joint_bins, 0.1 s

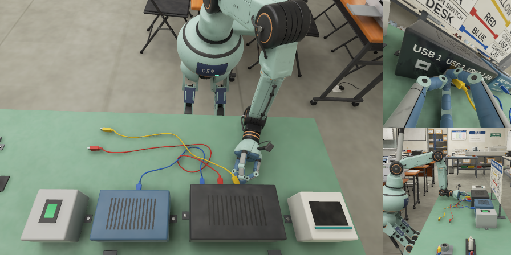R joints -17 59 108 35 -83 84, 602 58 46, 95 -31 -10, -31 -95 3, 0, tips 0 3 141, 9 1 143, -9 3 144. Torso joints 230. Base. Camera 806 -148 713, -53 6 -85, 2 100 6

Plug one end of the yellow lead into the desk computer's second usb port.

128 128 127 128 129 127 27 128 124 132 132 130 134 124 130 133 128 128 128 128
